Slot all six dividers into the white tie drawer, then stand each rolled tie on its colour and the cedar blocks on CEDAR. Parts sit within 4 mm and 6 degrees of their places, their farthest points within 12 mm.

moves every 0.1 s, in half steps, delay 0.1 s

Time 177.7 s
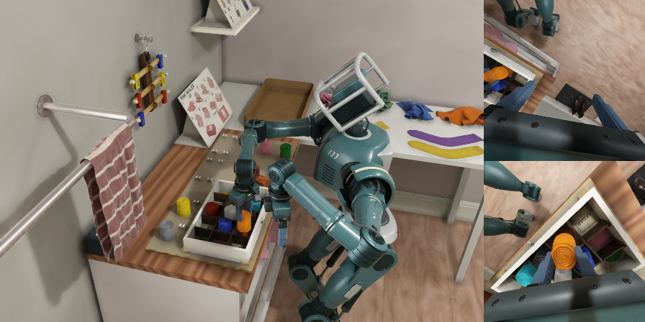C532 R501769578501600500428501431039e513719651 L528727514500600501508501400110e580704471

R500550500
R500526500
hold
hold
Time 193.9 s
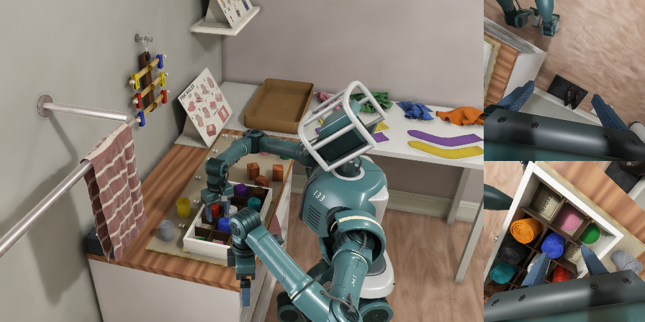C532 R472767579501600500416500446061e510724642 L502728460500600501501501400110e551704413

R389510506500488502500
R389510504500488502500
R389512504500486502500
R391514504500486502500
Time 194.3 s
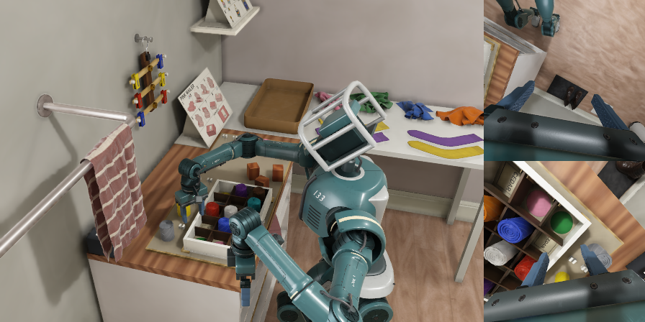C532 R449770580501600500421501439061e504723630 L502727460500600501501501400110e551704413

R395516505500488502500
R409518504500488502500
R429518503498488502500
R458514502500492502500
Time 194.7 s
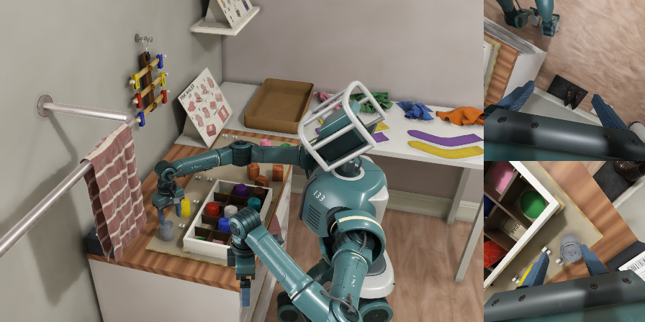C532 R432773581501600500426501433061e499721616 L502728460500600501501500400110e551704413

hold
hold
hold
R502510500498500502500
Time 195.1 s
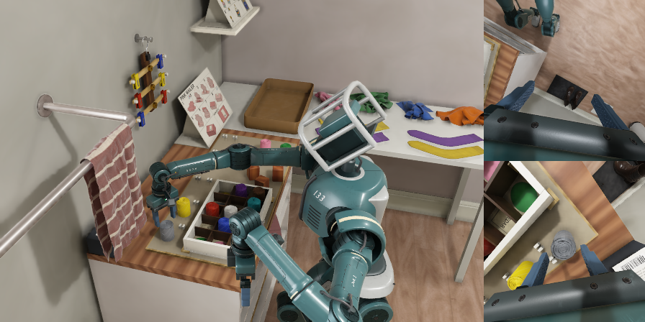C532 R429774582500600500428500431061e498721609 L502727460500600501501501400110e551704413

R504522501
R502538502
R500544500
R500532498
